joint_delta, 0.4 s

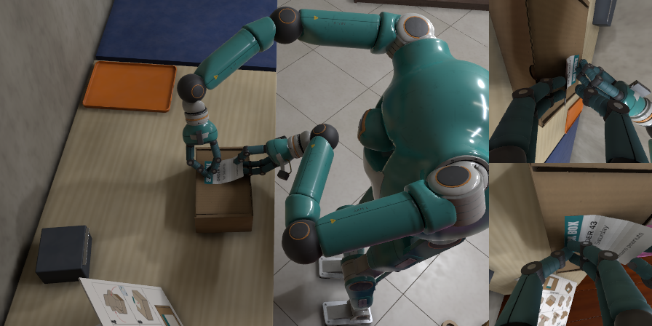R joints 106 32 -93 54 -47 67 27, 574 18 106, -16 45 -88, -98 -13 11, 0, tips 0 -5 145, 12 3 145, -12 4 146. L joints 83 32 -79 125 11 -106 -77, 481 5 126, 86 -1 -51, 51 5 86, 14, tips 0 16 145, 12 -15 147, -12 -15 147. Torso joints 452. Base. Camera 520 757 1171, -4 -59 -81, -100 0 4

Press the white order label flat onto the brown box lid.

R498499499499498498498501t500502499i500499500m500498499 L354455636498376489320501t500499500i500501500m500500500 B500500500
